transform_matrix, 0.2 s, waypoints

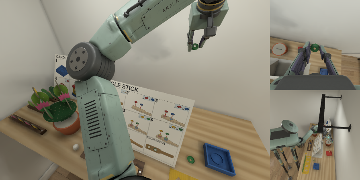R 690 -239 424, 52 -27 -81, -21 -96 18, 29. Base. Camera 242 0 544, 78 0 -62, 0 -100 0
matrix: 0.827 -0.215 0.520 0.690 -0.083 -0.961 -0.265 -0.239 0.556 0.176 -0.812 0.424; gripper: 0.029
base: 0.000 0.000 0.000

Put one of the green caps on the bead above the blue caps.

matrix: 0.786 -0.228 0.575 0.696 -0.062 -0.954 -0.293 -0.233 0.615 0.194 -0.764 0.430; gripper: 0.020
